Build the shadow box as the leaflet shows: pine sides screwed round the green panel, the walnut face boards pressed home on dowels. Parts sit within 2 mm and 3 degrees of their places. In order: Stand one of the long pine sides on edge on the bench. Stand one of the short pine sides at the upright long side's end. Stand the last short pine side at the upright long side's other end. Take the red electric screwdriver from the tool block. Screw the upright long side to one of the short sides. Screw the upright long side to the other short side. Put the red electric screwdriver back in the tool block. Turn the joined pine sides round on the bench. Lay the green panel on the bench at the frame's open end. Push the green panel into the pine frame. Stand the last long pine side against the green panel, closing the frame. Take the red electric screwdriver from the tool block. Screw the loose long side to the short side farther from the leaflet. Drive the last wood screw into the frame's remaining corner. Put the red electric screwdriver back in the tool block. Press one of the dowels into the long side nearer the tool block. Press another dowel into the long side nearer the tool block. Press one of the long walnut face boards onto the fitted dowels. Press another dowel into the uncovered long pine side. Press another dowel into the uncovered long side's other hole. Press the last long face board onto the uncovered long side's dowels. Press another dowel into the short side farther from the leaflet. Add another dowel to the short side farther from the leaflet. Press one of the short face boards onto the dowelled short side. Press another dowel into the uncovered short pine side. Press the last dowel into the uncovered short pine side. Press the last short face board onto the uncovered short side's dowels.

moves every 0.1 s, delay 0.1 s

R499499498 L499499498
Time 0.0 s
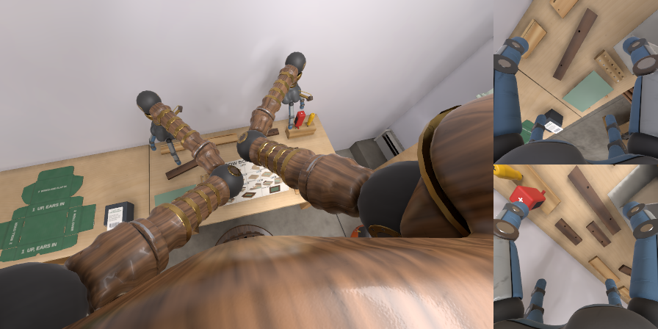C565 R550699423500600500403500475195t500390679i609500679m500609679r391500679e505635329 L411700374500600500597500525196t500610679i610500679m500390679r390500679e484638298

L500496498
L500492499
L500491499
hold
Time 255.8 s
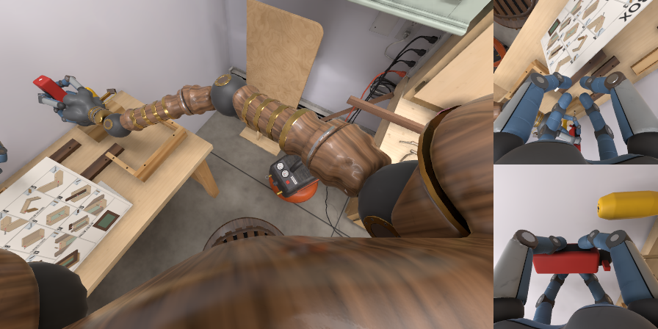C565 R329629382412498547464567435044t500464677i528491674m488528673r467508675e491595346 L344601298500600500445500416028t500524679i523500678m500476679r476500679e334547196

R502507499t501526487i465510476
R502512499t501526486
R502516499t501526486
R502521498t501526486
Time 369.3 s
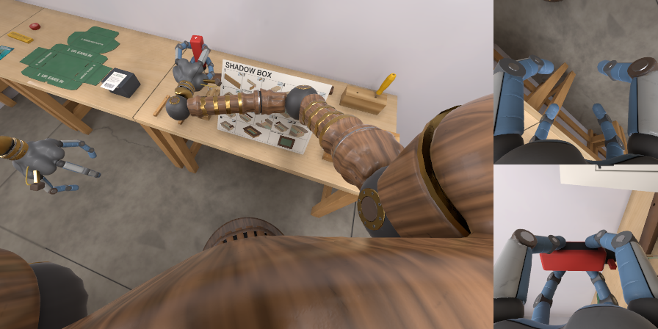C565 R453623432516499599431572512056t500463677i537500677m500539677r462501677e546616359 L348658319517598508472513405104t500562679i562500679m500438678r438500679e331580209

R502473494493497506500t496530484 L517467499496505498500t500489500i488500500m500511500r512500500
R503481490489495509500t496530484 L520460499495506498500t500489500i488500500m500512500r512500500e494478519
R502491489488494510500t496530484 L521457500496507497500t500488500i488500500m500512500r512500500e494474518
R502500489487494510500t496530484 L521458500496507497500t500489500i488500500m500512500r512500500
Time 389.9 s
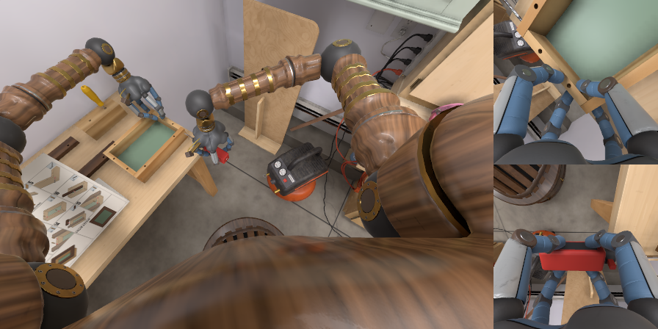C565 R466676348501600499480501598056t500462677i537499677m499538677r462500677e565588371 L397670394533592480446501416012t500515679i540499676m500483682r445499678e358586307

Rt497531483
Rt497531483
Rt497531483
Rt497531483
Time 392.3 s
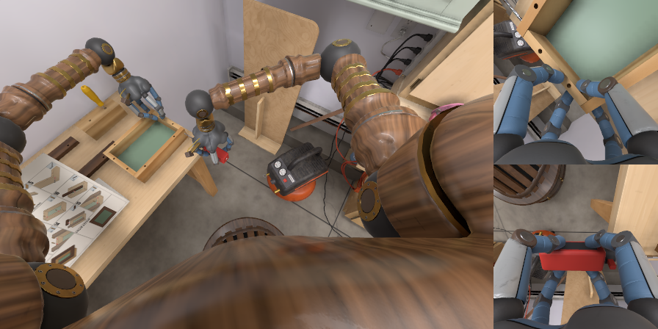C565 R466676348501600499480501598056t500462677i537499677m499538677r462500677e565588371 L397670394533592480446501416012t500515679i540499676m500483682r445499678e358586307

Rt497532482
R494498504i455502471m501457473r547501471
R494498505
hold
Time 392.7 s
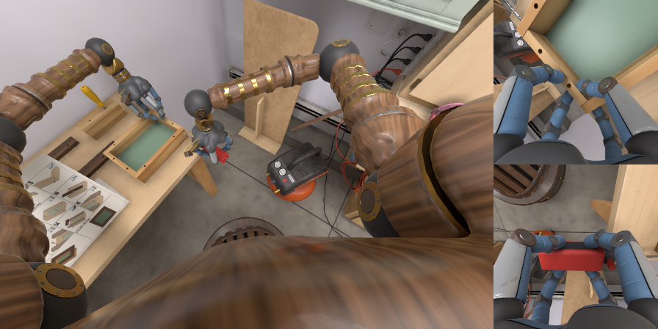C565 R465676349501600499480501598055t500461677i535496677m497536676r462500677e564588371 L396670394533592480446501416012t500515679i540499675m500483682r445499678e358586307

R494499504
R495499503t500531483i459506473m505460475r545497472
R494498503
R494498504
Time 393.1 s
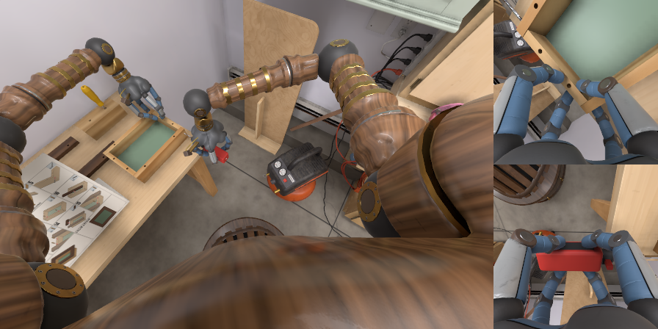C565 R464676349501600499480501598053t500462677i533494676m495534676r463502677e563588371 L396670394533592480446501416012t500515679i540499675m500483682r445499678e358586307

R494498504
hold
R494498504
R494498505
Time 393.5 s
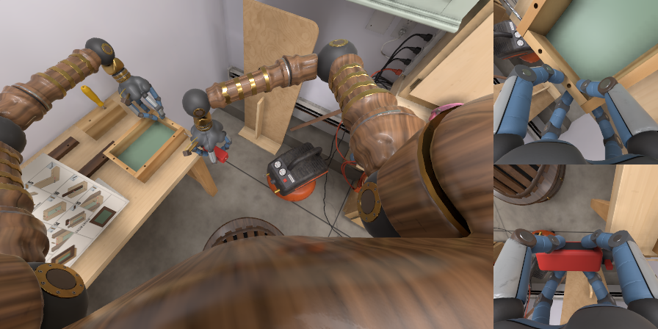C565 R464676349502600499480501598052t500462677i533494676m495534676r462501677e563588371 L396670394533592480446501416012t500515679i540499675m500483682r445499678e358586307

R494498505
R493498505
hold
hold
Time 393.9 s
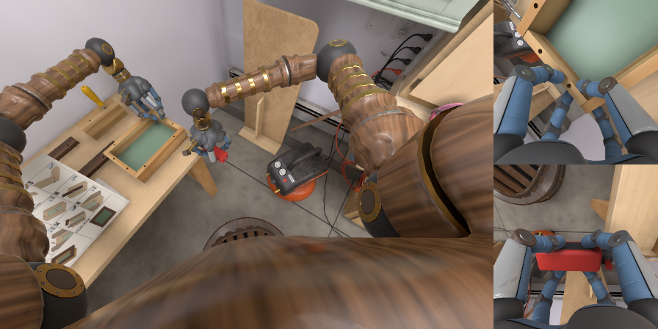C565 R463676350502600499480501598052t500462677i532494676m495533676r462501677e562588371 L396670394533592480446501416012t500515679i540499675m500483682r445499678e358586307

R494497505
R493497505
hold
hold
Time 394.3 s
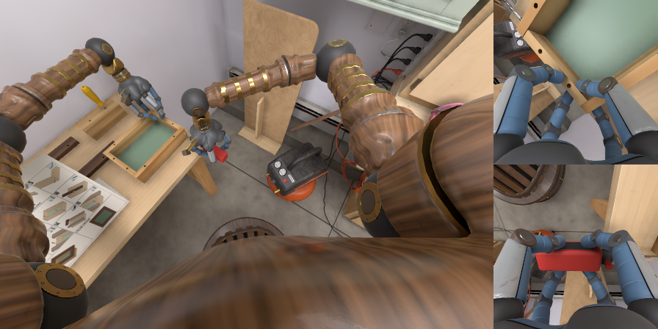C565 R463676350502600499480501598052t500462677i532494676m494533676r462501677e562588371 L396670394533592480446501416012t500515679i540499675m500483682r445499678e358586307

R493498505
hold
hold
R493497504
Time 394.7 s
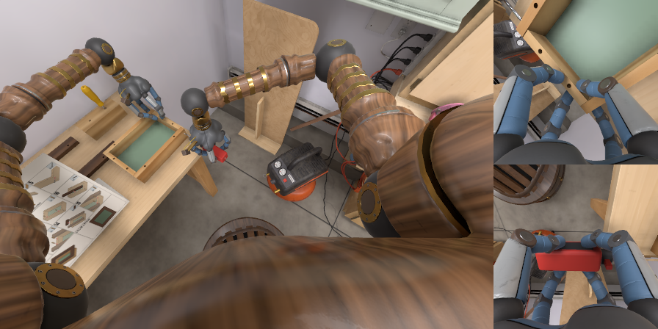C565 R463676350502600499480501598052t500462677i532493676m494533676r462501677e562588371 L396670394533592480446501416012t500515679i540499675m500483682r445499678e358586307

hold
R493498505
hold
hold
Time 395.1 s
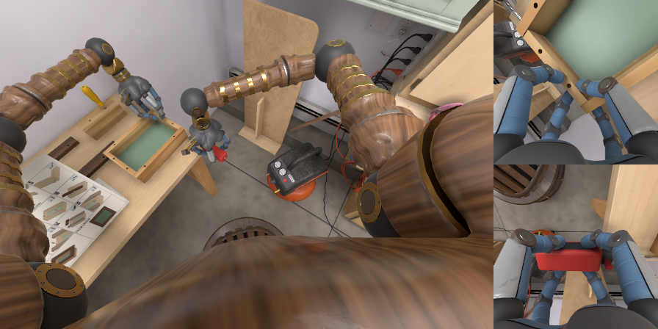C565 R463676351502600499480501598052t500461677i532493676m494533676r462501677e561588371 L396670394533592480446501416012t500515679i540499675m500483682r445499678e358586307

R493497504
hold
R493497505
hold
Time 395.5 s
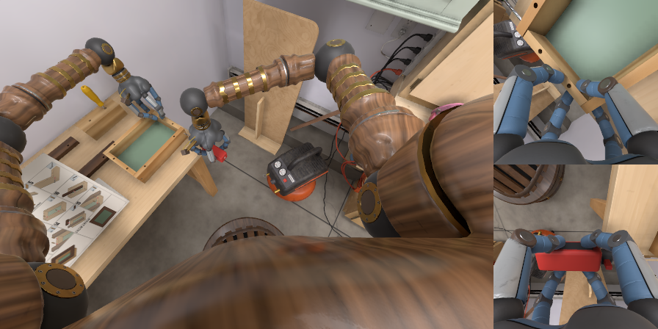C565 R462676351502600499480501598052t500461677i532493676m494533676r462501677e561588371 L396670394533592480446501416012t500515679i540499675m500483682r445499678e358586307

hold
hold
R493498504
R493498505
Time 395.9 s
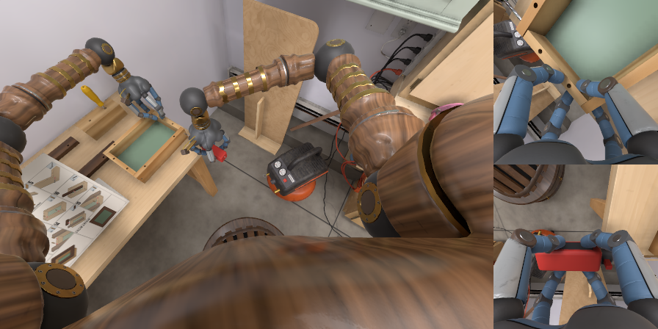C565 R462676351502600499480501598052t500461677i532493676m494533675r462501677e561588371 L396670394533592480446501416012t500515679i540499675m500483682r445499678e358586307

hold
R493497504
R493497504
hold
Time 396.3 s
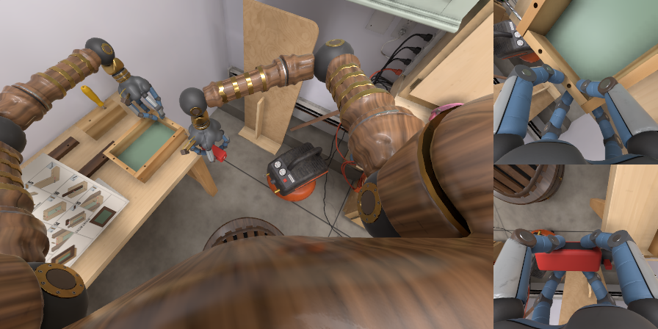C565 R462676351502600499480501598052t500461677i532493676m494533675r462501677e561588371 L396670394533592480446501416012t500515679i540499675m500483682r445499678e358586307

R493497505
hold
hold
hold
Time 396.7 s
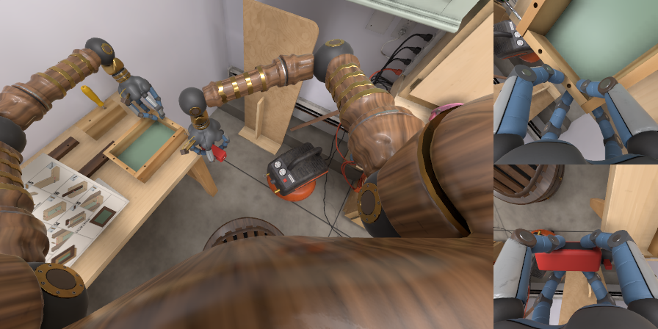C565 R462676351502600499480501598052t500461677i532493676m494533675r462501677e560588371 L396670394533592480446501416012t500515679i540499675m500483682r445499678e358586307

hold
R493498505
hold
hold
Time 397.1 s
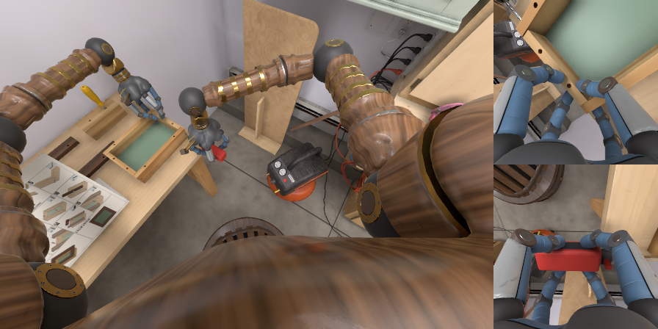C565 R461676351502600499480501598051t500461677i532493676m494533675r462501677e560588371 L396670394533592480446501416012t500515679i540499675m500483682r445499678e358586307

hold
hold
hold
hold
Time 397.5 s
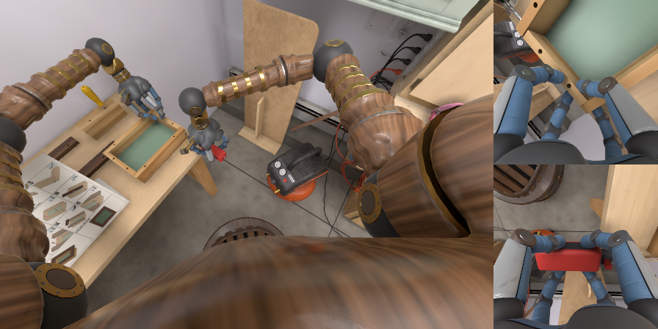C565 R461676351502600500480501598051t500461677i532493676m494533675r462501677e560589371 L396670394533592480446501416012t500515679i540499675m500483682r445499678e358586307

R494497504
hold
hold
hold
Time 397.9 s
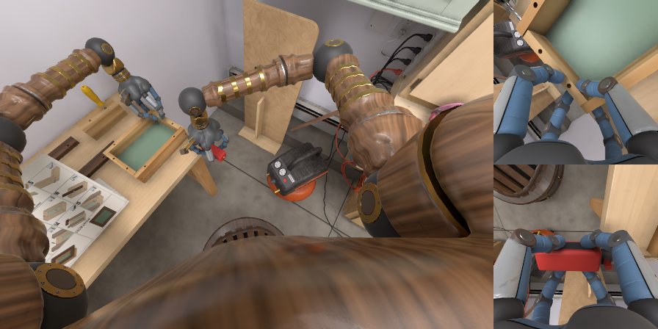C565 R461676351502600500480501598051t500461677i532493676m494533675r462501677e560588371 L396670394533592480446501416012t500515679i540499675m500483682r445499678e358586307

hold
hold
hold
hold
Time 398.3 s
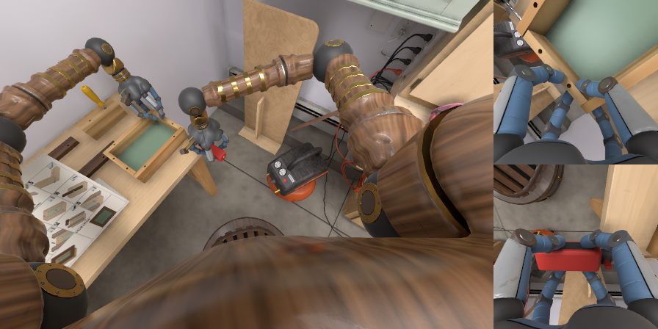C565 R461676351502600500480501598051t500461677i532493676m494533675r463501677e560588371 L396670394533592480446501416012t500515679i540499675m500483682r445499678e358586307

hold
hold
hold
R494497504
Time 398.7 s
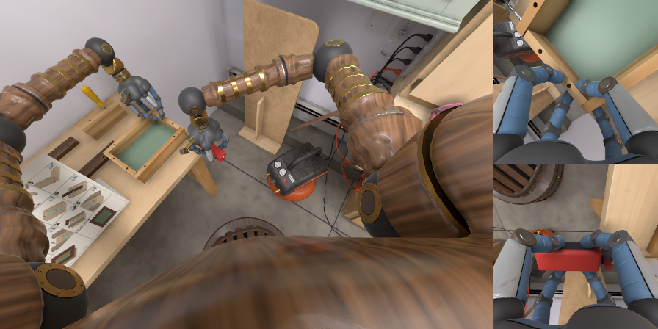C565 R461676351502600500480501598051t500461677i532493676m494533675r463501677e560588371 L396670394533592480446501416012t500515679i540499675m500483682r445499678e358586307

R493497505
hold
hold
hold
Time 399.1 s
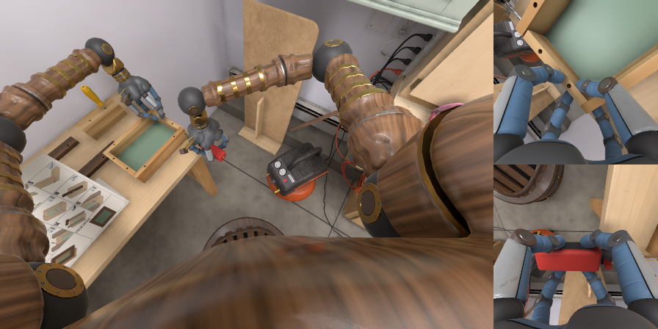C565 R461676352502600500480501598051t500461677i532493676m494532675r462501677e560588371 L396670394533592480446501416012t500515679i540499675m500483682r445499678e358586307

hold
hold
R493497505
hold
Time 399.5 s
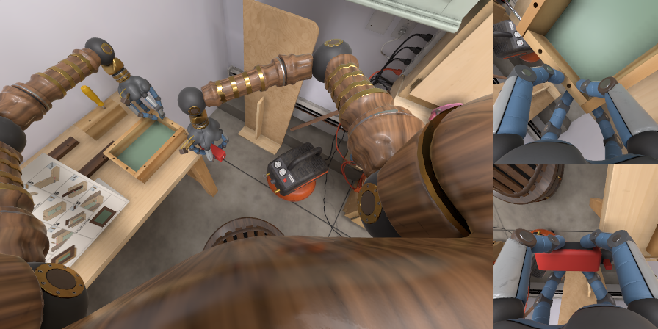C565 R461676352502600500480501598051t500461677i532493676m494532675r462501677e559588371 L396670394533592480446501416012t500515679i540499675m500483682r444499678e358586307

hold
hold
hold
hold
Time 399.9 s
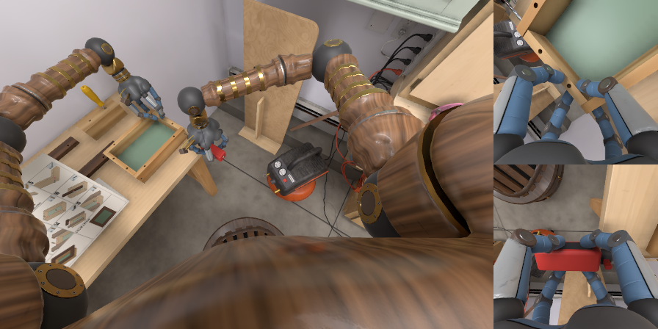C565 R461676352502600500480501598051t500461677i531493676m494532675r463501677e559588371 L396670394533592480446501416012t500515679i540499675m500483682r444499678e358585307

R493497505
hold
hold
hold
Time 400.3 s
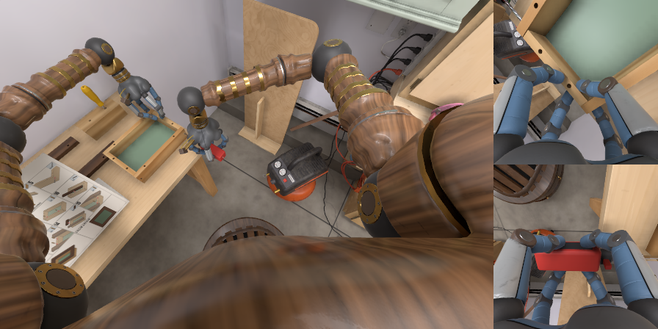C565 R461676352503600500480501598051t500461677i531492676m494532675r463501677e559588371 L396670394533592480446501416012t500515679i540499675m500483682r444499678e358585307

hold
hold
hold
hold
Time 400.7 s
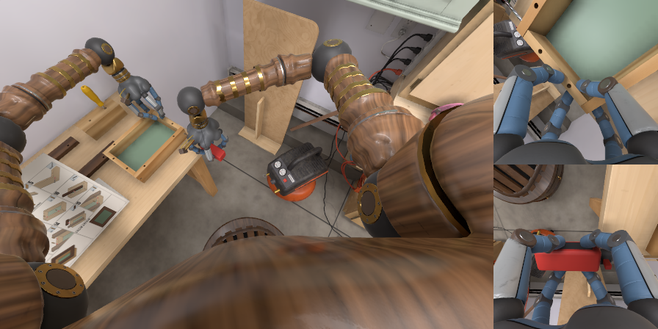C565 R460676352503600500480501598051t500461677i531492676m494532675r463501677e559588371 L396670394533592480446501416012t500515679i540499675m500483682r444499678e358585307

hold
hold
hold
hold
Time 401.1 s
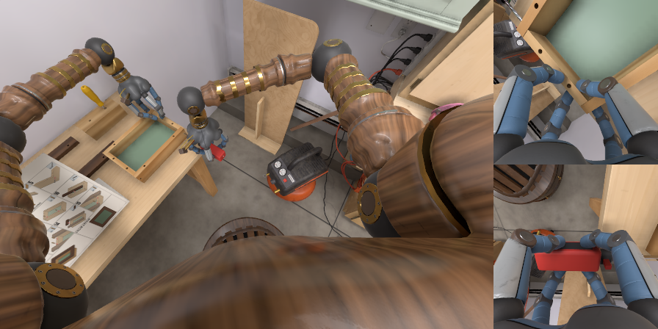C565 R460676352502600500480501598051t500461677i531492676m494532675r463501677e559588371 L396670394533592480446501416012t500515679i540499675m500483682r444499678e358585307

hold
hold
hold
hold
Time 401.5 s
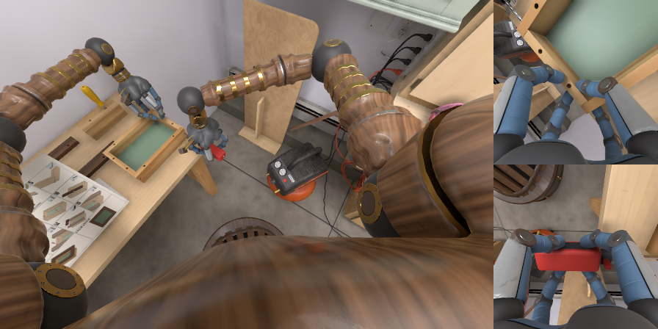C565 R460676352502600500480501598051t500461677i531492676m494532675r463501677e559588371 L396670394533592480446501416012t500515679i540499675m500483682r444499678e358585307

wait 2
R494497504
R493497504
hold
R493497505
hold
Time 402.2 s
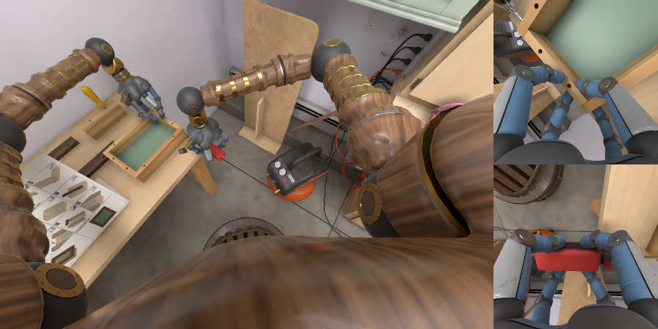C565 R460676352503600500480501598051t500461677i531492676m493532675r463501677e559588371 L396670394533592480446501416012t500515679i540499675m499483682r444499678e358585307

hold
hold
hold
R493497505
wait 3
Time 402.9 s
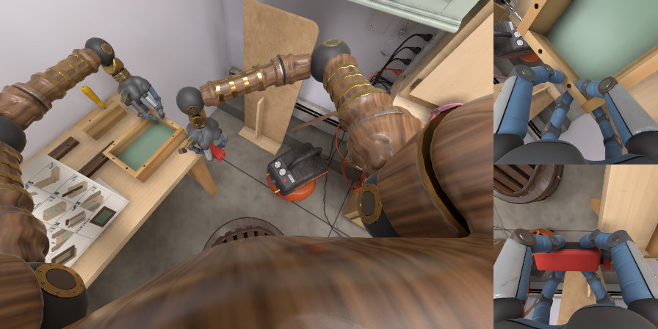C565 R460676352503600500480501598051t500461677i531492676m493531675r463501677e558588371 L396670394533592480446501416012t500515679i540499675m499483682r444499678e358585307

R493497505
hold
hold
hold
hold
hold
R493497505
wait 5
R493497505
hold
hold
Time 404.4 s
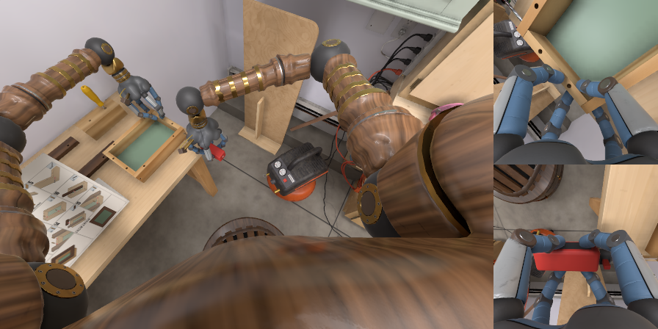C565 R460676352503600500480501598050t500461677i530491676m492531674r463502677e558588371 L396670394533592480446501416012t500515679i540499675m499483682r444499678e358585307

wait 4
R493497505
hold
hold
Lt500511499i502501504m500492501r501501501
Lt500512499i500502504m500491501r502502502
Lt500512498i498502503r504502502
Lt500510500i496502503r507502502
